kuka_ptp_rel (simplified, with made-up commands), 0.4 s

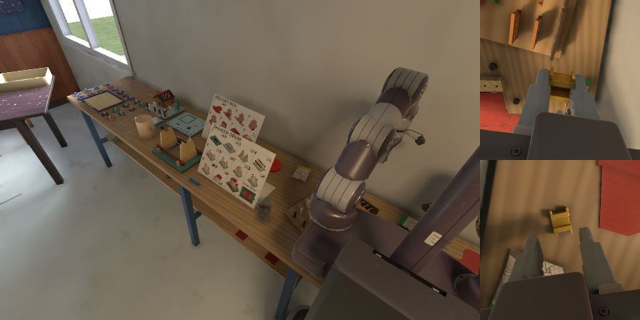R joints -8 94 -19 70 -22 39 87, 560 -176 67, -1 -24 -97, -88 -47 12, 40. L joints -3 39 2 91 0 47 84, 517 163 328, 0 0 -100, 99 -16 0, 23. Torso joints 920. Base. Camera -463 96 993, 57 50 -65, 66 -75 0

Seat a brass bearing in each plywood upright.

R: PTP_REL {A1 1.30, A2 6.64, A3 1.01, A4 -8.08, A5 0.04, A6 0.30, A7 -0.92}
L: PTP_REL {A1 0.03, A2 -0.03, A3 0.02, A4 0.05, A5 0.02, A6 -0.05, A7 -0.05}
L: GRIP(0.2)
